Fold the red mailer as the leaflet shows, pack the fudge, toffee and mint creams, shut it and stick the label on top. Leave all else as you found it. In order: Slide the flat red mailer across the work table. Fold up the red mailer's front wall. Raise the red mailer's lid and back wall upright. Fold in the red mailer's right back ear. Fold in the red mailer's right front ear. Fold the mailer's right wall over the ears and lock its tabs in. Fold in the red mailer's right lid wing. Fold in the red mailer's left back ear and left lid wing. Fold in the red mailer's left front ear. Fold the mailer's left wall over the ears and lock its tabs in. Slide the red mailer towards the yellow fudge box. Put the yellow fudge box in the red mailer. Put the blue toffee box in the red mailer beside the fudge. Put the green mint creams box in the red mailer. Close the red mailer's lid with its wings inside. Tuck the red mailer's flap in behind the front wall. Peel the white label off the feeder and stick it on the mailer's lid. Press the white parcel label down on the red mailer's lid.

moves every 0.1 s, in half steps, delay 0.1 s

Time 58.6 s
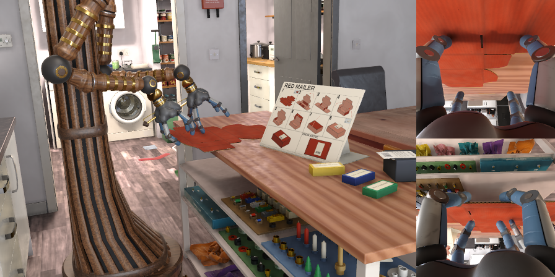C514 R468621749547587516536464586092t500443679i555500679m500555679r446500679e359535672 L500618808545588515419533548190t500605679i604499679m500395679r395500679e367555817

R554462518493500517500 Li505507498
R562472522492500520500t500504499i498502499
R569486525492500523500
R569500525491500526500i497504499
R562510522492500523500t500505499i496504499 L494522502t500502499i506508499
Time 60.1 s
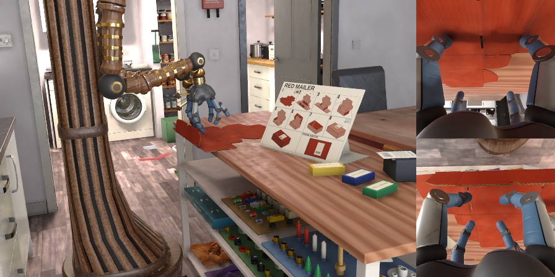C514 R494610758508600502545494589090t500445679i551504678m500555679r446500679e404556698 L500618808544588515418533547190t500605678i604500679m500395679r395500679e367555817

R487540495497500510500i503498501
R490526497499500506500
Li509509497
Lt500501501
hold
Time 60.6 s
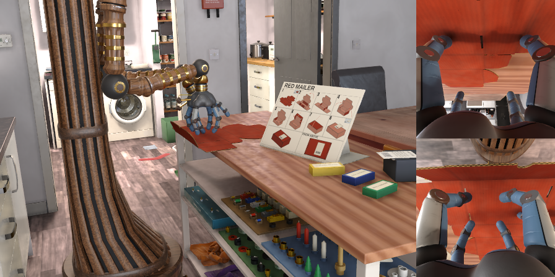C514 R492618757500600500545500589090t500445679i554500679m500555679r446500679e406556700 L500618808544588515418533547190t500605678i604500679m500395679r395500679e367555816

Li509508497
Li509508497
hold
R500500503 Li510508497
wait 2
R498498501 Lt500501499
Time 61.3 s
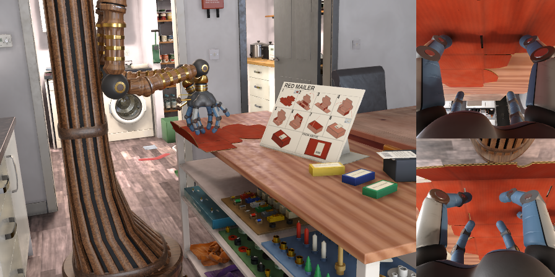C514 R492618757500600500545500589090t500445679i554500679m500555679r446500679e406556700 L500618808544588515418533547190t500605679i604500679m500395679r395500679e367555816

hold
R498510501 L493510500
R501530502500496500500 L491488501504498492500
R501538502 L492472506500496493500t500495500i498501499m500505500r505500500
R498532501 L497468510492496496500i490495501
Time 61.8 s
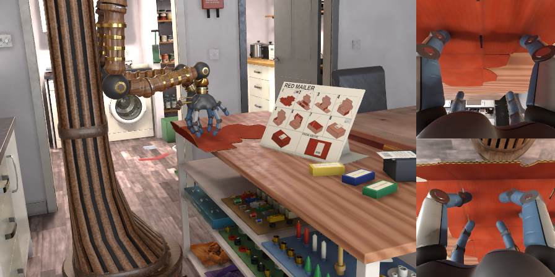C514 R492622758499600500543500590090t500445679i554500679m500555679r446500679e406556700 L500616808545588515418534546190t500605679i612507677m500395679r395500679e366555816

R497524500 L502478516483496500500t500495500i492494502m500505500r505500500
R497520500 L506486523472494502500i493497501m500503500r503500500
R499516498 L510490525465496503500r502500500
L512492524463496504500t500499500m500501500
L513494522463496504500t500495502i490500502m500511502r511500502
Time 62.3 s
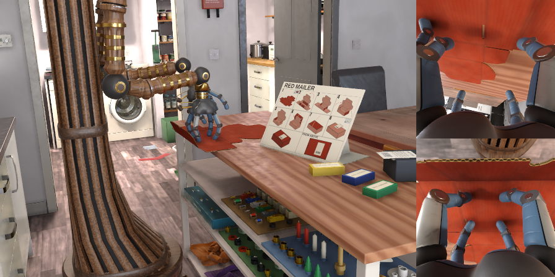C514 R493626758500600500543500590090t500445679i555500679m500554679r446500679e406556700 L501611813544590497416542533177t500599679i598500679m500402679r402500679e366555816

Rr499501500 L515494521463498504500t500481503i470500503m500531503r531500503
L514494524465498505500t500497501i496500501m500505501r504500501
L516494523463498506500t500506498i511500498m500488498r488500498
Rm499501500r499501501 L518494522463500506500
L521492522465500505500
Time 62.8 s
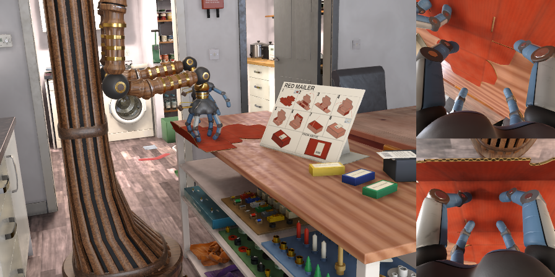C514 R493626758500600500543500590090t500445679i555500679m500554679r446499678e407556700 L505609818540586467413546515166t500595680i592500680m500409680r409500680e375556817

R496510498499498496500t500500499 L523492523466500507500
R495510496503498490500 L528492522464502508500
R495510496505500487500m500501501r499502501 L531490523464502508500
R495508496505500482500 L531490523466502507500
R492508496505500482500i499500501m500498500r501502500 L533492523466502507500
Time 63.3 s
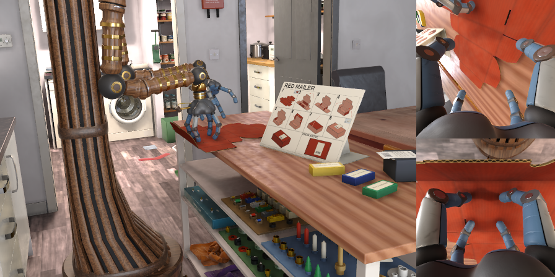C514 R492626758505600502543496590091t500445678i555500678m499555679r446499679e403556698 L512607823534574442410543502174t500597679i597500679m500403679r403500679e392557823

R494508495505500482500t500504500i493500499m501492498r508501498 L536494523466502507500
R495510496505500482500t500508498i487500497m501486496r514500496 L532494521467502506500
R495508496506500481500t500509498i486500497m500487496r514500496 L523494515476502504500
R496506498506500484500t500506499i494500499m500496499r504500499 L515502507487502502500
Rt500501501i502500502m500503502r496500502 L508518494
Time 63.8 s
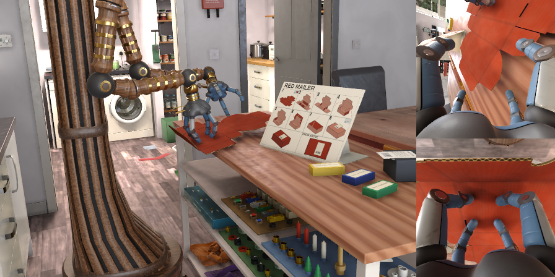C514 R491626757520598507542485590072t500450677i543500676m500542675r458500675e393554693 L521605828529554421407536491174t500597679i597500679m500403679r403500679e411554831

Rt500499501i506500502m500507502r493500502 L506520481
Rt500498501i507500502m500507502r494500502 L510510466501500502500
Rt500497501i507500502m500507502r495500501 L517500454
Ri507500502r495500501 L519498447
R500508500501500502500t500497501i507500502m500505501 L520498449
